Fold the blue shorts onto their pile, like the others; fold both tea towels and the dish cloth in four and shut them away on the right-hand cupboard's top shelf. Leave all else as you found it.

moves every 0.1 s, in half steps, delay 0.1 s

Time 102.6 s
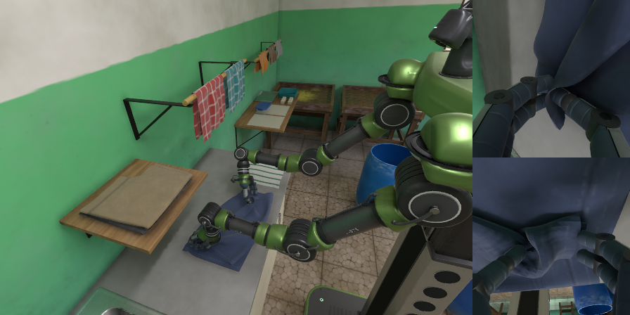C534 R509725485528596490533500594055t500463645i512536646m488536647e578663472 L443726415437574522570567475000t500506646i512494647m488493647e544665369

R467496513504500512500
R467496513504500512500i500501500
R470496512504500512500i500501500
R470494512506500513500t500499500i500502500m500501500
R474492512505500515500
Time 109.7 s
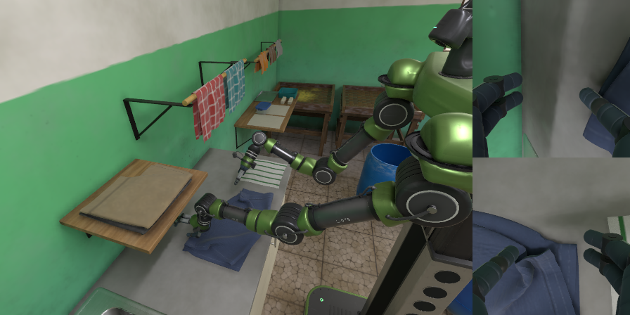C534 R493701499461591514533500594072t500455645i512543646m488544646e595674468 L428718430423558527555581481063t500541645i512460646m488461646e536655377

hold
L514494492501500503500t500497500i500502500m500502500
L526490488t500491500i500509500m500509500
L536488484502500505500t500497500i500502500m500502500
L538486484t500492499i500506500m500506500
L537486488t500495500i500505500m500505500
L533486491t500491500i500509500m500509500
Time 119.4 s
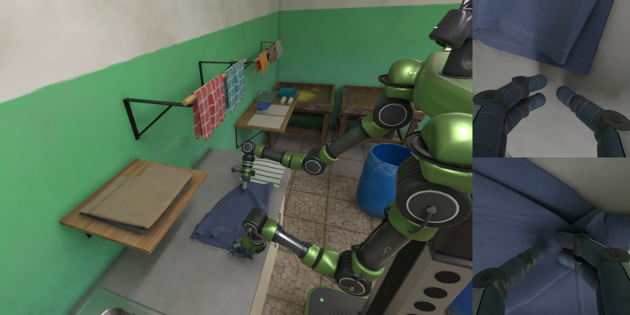C534 R500726504489599502520500598012t500485645i512514646m488515647e584666476 L490725401443580520575560473011t500514646i512486647m488487647e582684352

R507446509507510522500t500497500i500504500m500506500 L517460489505500515500t500502500i500498500m500498500
R507446509507510522500m500501500 L517460489505500515500
R505446508507510522500t500496500i500504500 L514460490505500515500t500502500i500498500m500498500
R503446510506510524500 L512460490505500515500m500498500
R503446510506510524500t500496500i500503500m500501499 L513462488505500515500t500502500i500498500m500497500
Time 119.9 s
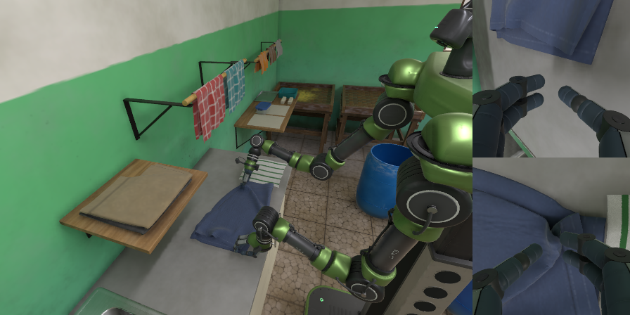C534 R501714507473596508527499596021t500481645i512518647m488520647e593672474 L493716399435572523568569475016t500517646i512484647m488484647e589686348

R505448508505510521500 L515460489506500517500t500502500m500498500
R505450508505508521500m500502500 L515462489505500515500
R504464506503506514500i500501500 L511472493505500510500
hold
hold
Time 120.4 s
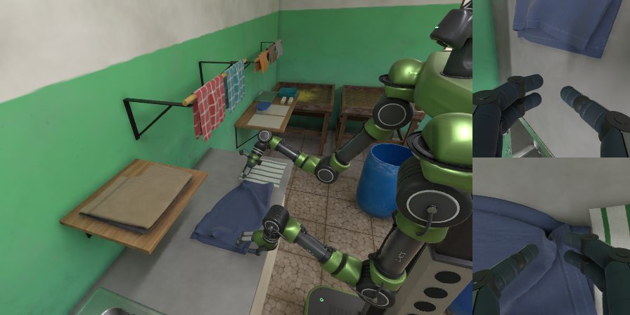C534 R501704509460591514533500594026t500478646i512521647m488521647e599675471 L496709397428565526561576478020t500519646i512483647m488482647e595686345

hold
L501500498
hold
hold
R503502503499500497500t500502499i500498499m500498499 L495498519498500499500t500499500m500501500
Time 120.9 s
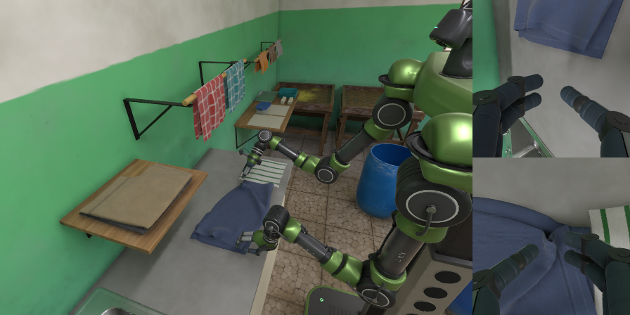C534 R501704509460591514533500594026t500478646i512521647m488521647e599676471 L495709397428565526561576478020t500519646i512482647m488482647e596686344

R503506510498498493500t500506498i500495499m500495499 L487500540499498497500i500501500
R501508515497498490500t500503499i500498499m500497499 L479500556498498495500t500496499i500504499m500503499
R500510517498498489500t500507498i500494499m500494499 L478502558498500493500t500499500i500501500m500501500
R500510517496498488500t500499501i500500501m500500501 L478500558498500493500t500495499i500504499m500504499
R503508514496498488500t500504499i500496499m500496499 L481500557498500495500t500499500i500501500m500501500
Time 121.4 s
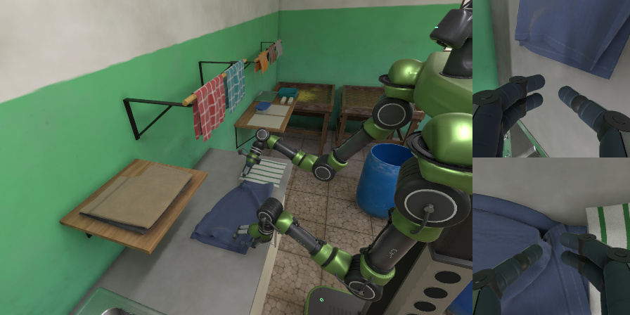C534 R501706511464593512532500595019t500482644i512518646m488518646e596674474 L492709405429567524563575478016t500517645i512485646m488484646e589685349

R503506514496498488500t500499502i500500501m500500501 L482500558498500495500t500496499i500503499m500503499
R503508514498498489500t500502499i500497499m500497499 L482500558498500495500t500501500i500499500m500499500
R503508516498498489500t500500502i500499501m500499501 L480500559498500493500t500497499i500502499m500502499
R503510516496498488500t500502500i500498500m500498500 L478500558498500493500t500500501i500500501m500501501
R501508515496498488500t500508497i500495498m500494498 L478500558t500496498i500503499m500503499
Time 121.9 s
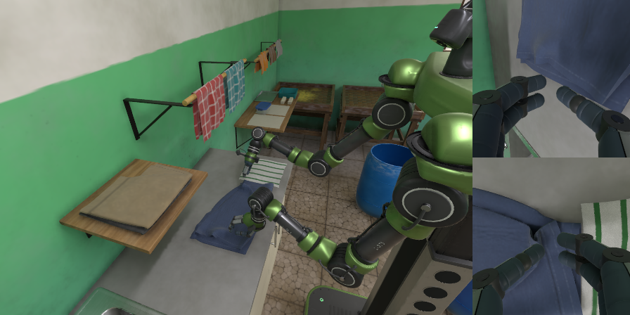C534 R502708515474596509531500595014t500484645i512515646m488515646e592670477 L487710420433570523566571477011t500514645i512486646m488486646e579683358

R501510513496498488500t500501500i500500501m500499500 L478500558498500495500t500500501i500501501m500501501
R501508513497498490500t500504499i500497499m500497499 L480498559498500495500t500496499i500503499m500502499
R501510513497498490500t500498502i500500501m500501501 L481500555498500493500t500502502i500500501m500500501
R501510509497496490500t500503499i500497499m500497499 L486506544498500493500t500496499i500503499m500503499
R502514501497496490500t500499501i500500501m500500501 L486514531498500493500t500502501i500499501m500499501
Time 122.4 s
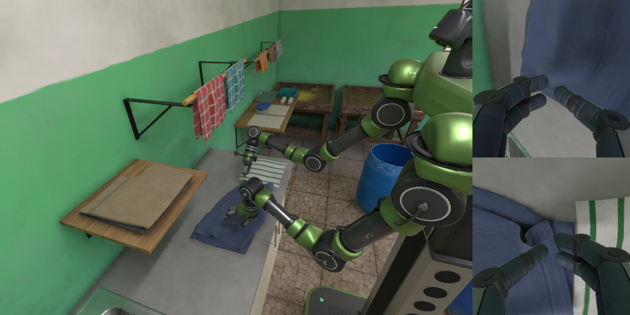C534 R502711519482598506529500596007t500488644i512512646m488512646e587666482 L482710433436574521570567475007t500512645i512488646m488488646e570678368

R501516496497498490500t500503499i500498500m500498500 L490520522498500493500
R500518494497498490500t500497501i500502501m500502501 L491522518498500493500
R498516495497498490500t500504499i500497499m500497499 L491522518498500493500
R498516495499496491500t500498501i500501500m500501500 L491522518498500493500
R500518496499496491500t500502500i500498500m500498500 L488522519498500493500
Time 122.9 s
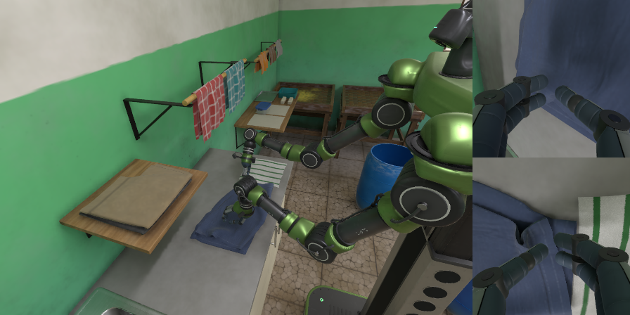C534 R502715519489599503527500596006t500488644i512512646m488511646e583662484 L480715438440577520573564474009t500513645i512488647m488487647e564675373

R500518496499498491500t500498501i500501501m500501501 L490522520498502493500
R499516497497498490500m500501501 L490522520498502493500
R500516496497498490500m500501500 L491522518498500493500
R499516497497498490500 L489520517498500493500
R500518496498498493500 L492520516498500493500
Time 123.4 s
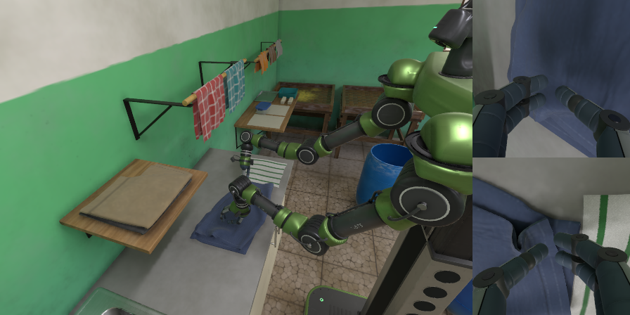C534 R501719519496600501525500597006t500488645i512511647m488511646e579658485 L477720442444581519576559473009t500513645i512488647m488487647e559671378

R500516496500498496500 L496518511
R500514494 L499516504
R502512494 L500512500
R502512494500500500500 L501510496
R502514494 L503510497
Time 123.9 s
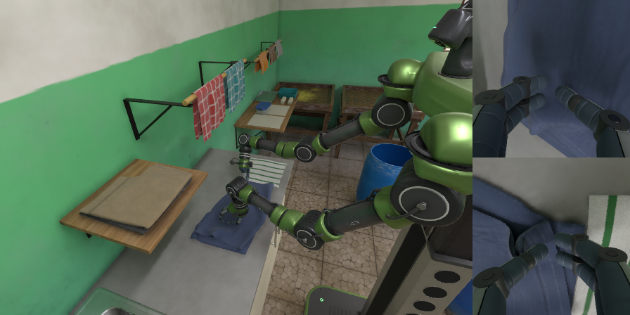C534 R501724518499600500524500597006t500488645i512511647m488511646e577655487 L476724445447583518578556473009t500513645i512488647m488487647e556668381

R500512496 L503510497
R500514494 L501510498
R502514494 L501510498
R502514494 L501510498
R502512494 L503510497
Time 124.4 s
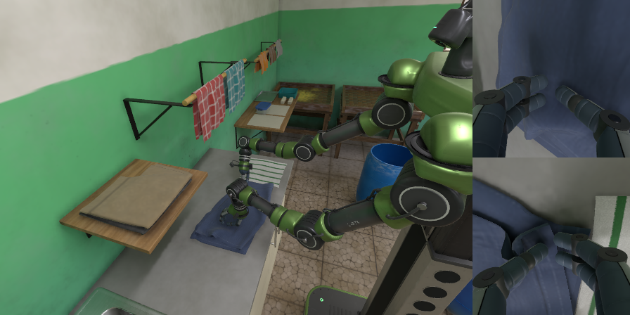C534 R500727518499600500524500597006t500488645i512511647m488511646e576654487 L476727445447583518578556473009t500513645i512488647m488487647e556668381

hold
Rt500500501 L501504496t500501500
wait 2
Lt500503501
Rt500499500
Lt500504502
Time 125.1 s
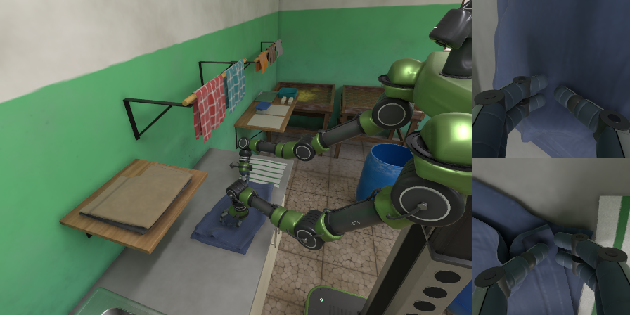C534 R501729517499600500524500597006t500488646i512511647m488511646e575653487 L476728445447583518578556473007t500512645i512488647m488487647e556668381

R501498496503500499500
R501500496510500497500t500498500 Lt500504502
R502500494517500496500 L501504498t500504502
R502498494521500495500 Lt500505502
R500498494524500494500 L501506496
R500498494524500494500t500499501
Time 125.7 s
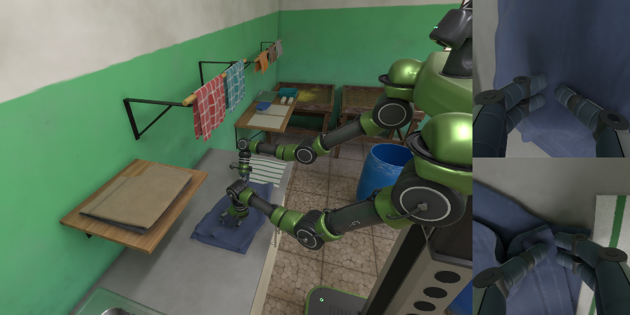C534 R501728517502600510524490597007t500487645i512511647m488511646e576656484 L476728445447582519578557473008t500512645i512488647m488487647e556668381

R500500494524500494500 L501508496t500506502
R500500496524500494500
R501500496519500494500 Lt500507502
L501508498
Lt500508502
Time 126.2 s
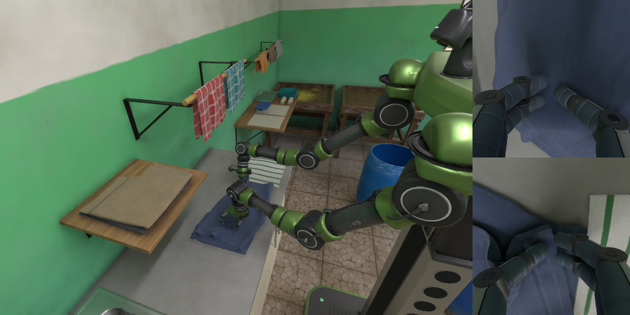C534 R500728517506597525523474594007t500487646i512511647m488511646e577659479 L476728445446582519578557473007t500512645i512488647m488487647e556668381

hold
R503502499502500501500 Lt500509503
hold
Lt500509503
Lt500510503
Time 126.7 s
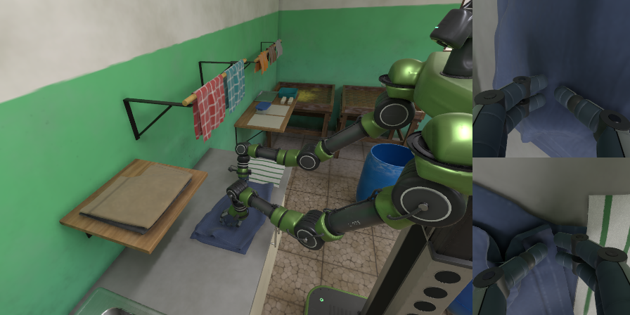C534 R500728517506596527523472593007t500487646i512511647m488511646e577660478 L476728445446582519578557473008t500512645i512488647m488487647e556668381

L500508494
R502502501 L500508489
L497508484t500510504
L497508480
Rt500500501 L494508476t500511504
Rt500500501 L495508474
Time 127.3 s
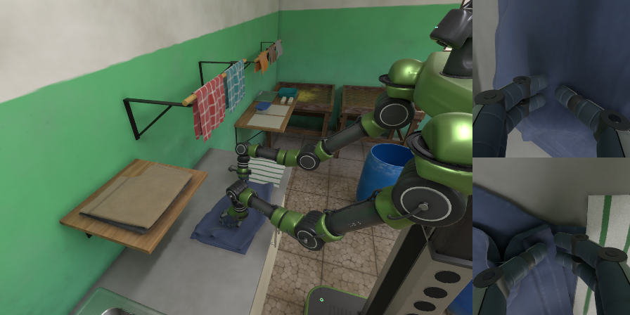C534 R500728517506596527523472593007t500487646i512511647m488511646e577660478 L476728444447582519578557473008t500513645i512488647m488487647e556668380

Rt500499500 L493510474
Rt500500499 L494510476t500511503
L494510476
L494510476t500512503
L495510474
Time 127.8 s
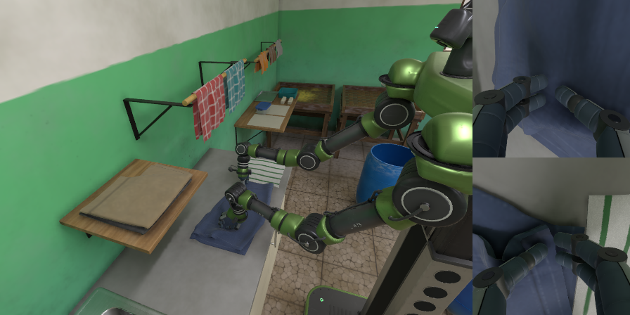C534 R500728517506596527523472593007t500487645i512511647m488511646e577660478 L474728441447582519578557473008t500513645i512488647m488487647e556669378

Rt500500501 L495510473
L495510473
L495510474
L493510474
L495510474
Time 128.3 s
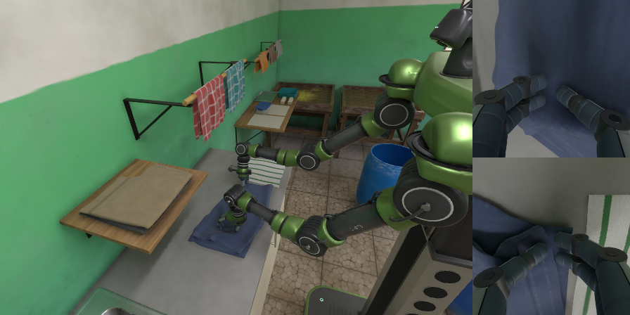C534 R500728517506596527523472593007t500488646i512511647m488511646e577660478 L473728437447582519578557473009t500513645i512488647m488487647e557670376

L494510476
L496510481
Lt500512504
hold
hold
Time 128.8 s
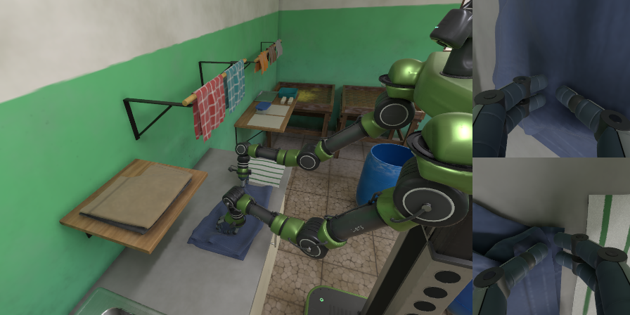C534 R500728517506596527523472593007t500487646i512511647m488511646e577660478 L472728435446582519578557473009t500514646i512488647m488487647e557671375

L500510489
L499510485
L496510481
L496512477
L496512477t500511503
L496512477
Rt500500499 L496512477
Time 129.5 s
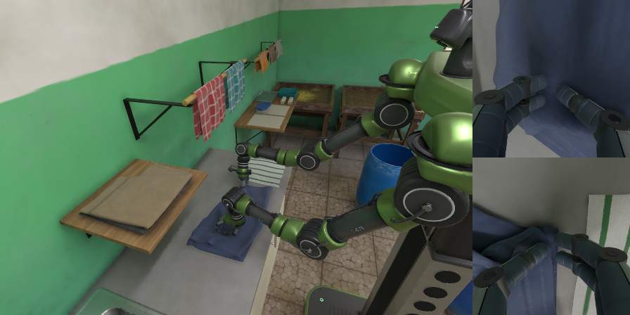C534 R500728517506596527523472593007t500487646i512511647m488511646e577660478 L472728433447582519578557473010t500514646i512488647m488487647e557671374

L496510477
L496510477
L496510481
hold
hold
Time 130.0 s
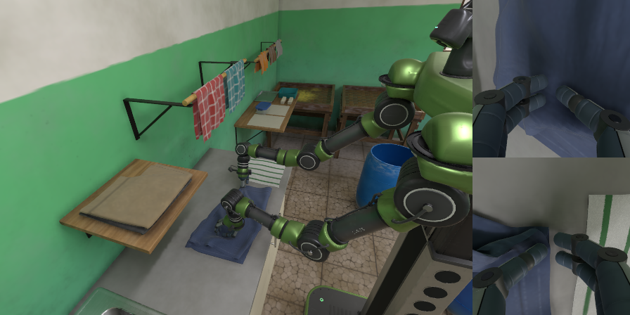C534 R501728517506596527523472593007t500487645i512511647m488511646e577660478 L471728430447582519578557473009t500514646i512488647m488487647e557672373

Rt500501500
hold
R501500498
Rt500502501 L500510489
R501494498 L500506489
R502486501 L500498489t500511502
R502482501t500502500 L499492491
R502478501 L500488494
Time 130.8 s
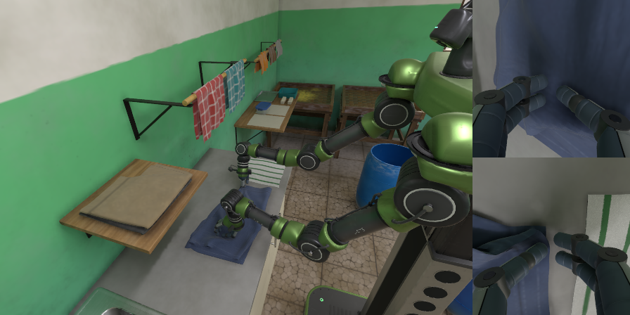C534 R501728517506596527523472593007t500487646i512511647m488511646e577660478 L471727429447582519578557473011t500515646i512488647m488487647e557672373

R503476499t500500499 L502484494t500507502
R503474499t500497500i500502500m500502501 L503482497t500507501i500497500m500498500
R503472499497500507500t500494500i500504500m500504501 L513476505500500504500t500504500
R503470497495502518500t500496500i500503500m500503500 L522472515501500509500t500503499i500495500m500496500
R503468497493502523500t500493500i500507500m500507500 L530470522504500512500t500497499m500496500
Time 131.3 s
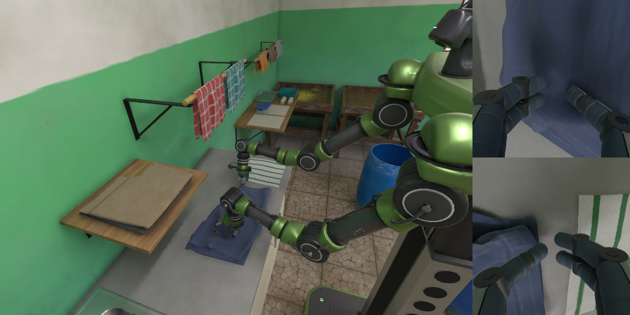C534 R500723517505596527523473593009t500486646i512513647m488513647e578661478 L471724429446582519578557473022t500525648i512486647m488486647e557672372

R502466494492502527500t500498500i500503500m500503500 L534470524504500512500t500497499i500495500m500495500
R500466494492502527500t500491500i500509500m500510500 L534470524506500513500t500497499m500496500
R500468494492502527500t500497500i500503500m500503500 L534470524506500513500t500499499i500496500m500496500
R500468494494502528500t500490500i500510500m500510500 L533472525506500513500t500501499i500496500m500496500
R500466496494502528500t500498500i500503500m500502500 L532472523504500512500
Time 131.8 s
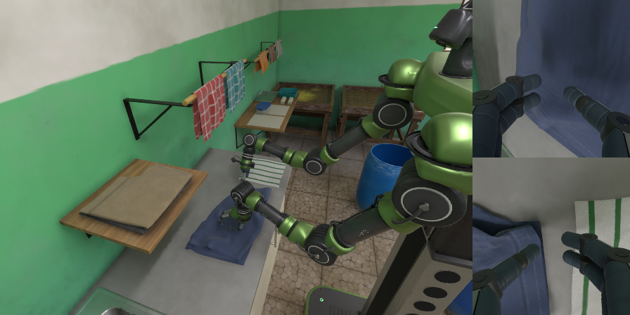C534 R500716517487597521529483594026t500478646i512521647m488521647e586667476 L477718435439576521572564475025t500522646i512480647m488480647e564675371

R502468494492502527500t500490500i500510500m500510500 L532470523504500512500t500504500i500495500m500495500
R500466494492502527500t500498500i500502500m500502500 L534470524504500512500t500503500i500497500m500497500
R500468494492502527500t500490500i500510500m500510500 L534470524504500512500t500505500i500495500m500495500
R500468494494502528500t500491500i500510500m500510500 L532472523504500512500
R501478496 L522478515505500510500
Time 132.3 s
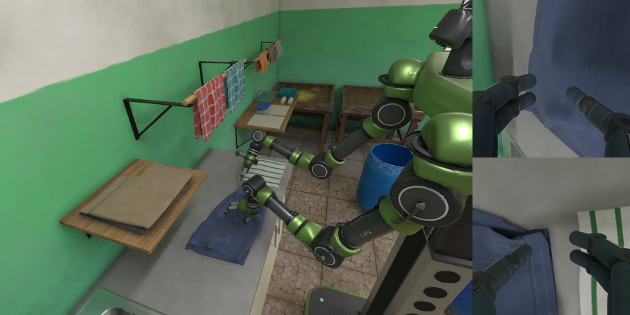C534 R499709516468593516533495594041t500470646i512529647m488529647e594672475 L484711440432570523566572477034t500526646i512475647m488475647e570678371

R501488496498500510500
L504496500
L500498500500500500500
hold
hold
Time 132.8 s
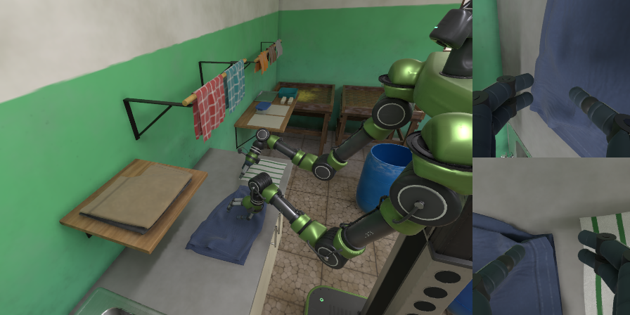C534 R499706515460590515533500594058t500462646i512538647m488537647e596673475 L487709443429566524563575478039t500529646i512472647m488473647e572678371

hold
B501503493
B503510481
B506517466
L498500493 B509524453
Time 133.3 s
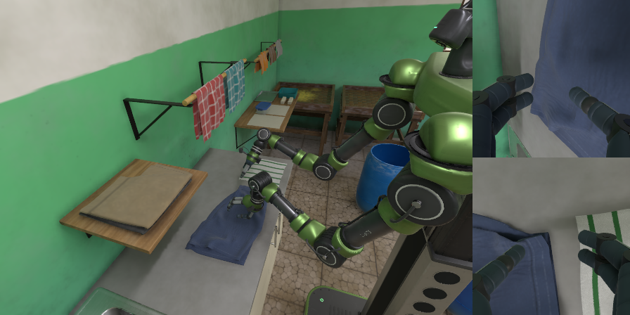C534 R501706517460590515535500594059t500462646i512538647m488538647e597673474 L487709444430567525562575477039t500529646i512472647m488473647e571678371

R498498493500500500500 B512529441
R500498496 B514533433
B515535428
B515536427
B514535428
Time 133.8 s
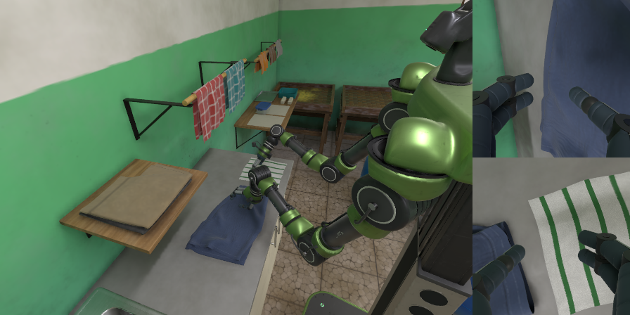C534 R521706531465590524555500583059t500462646i512538647m488538647e605673468 L491709464437567541556575463039t500529646i512472647m488473647e556678374

B513533433
B512529441
B510524451
B507518463
B503511478
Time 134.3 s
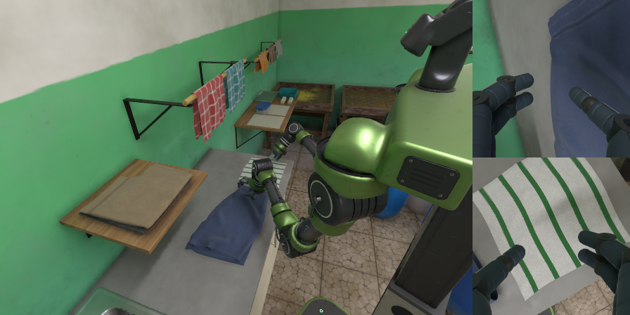C534 R545706541471590532573500568059t500462646i512538647m488538647e612673460 L500709483449567554545575451039t500529646i512472647m488473647e542678380

hold
hold
hold
hold
hold
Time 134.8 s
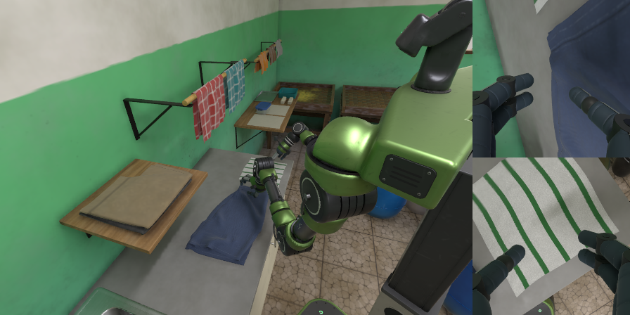C534 R549706542472590533576500565059t500462646i512538647m488538647e613674459 L502709486451567556543575449039t500529646i512472647m488473647e540678381

hold
hold
hold
hold
hold
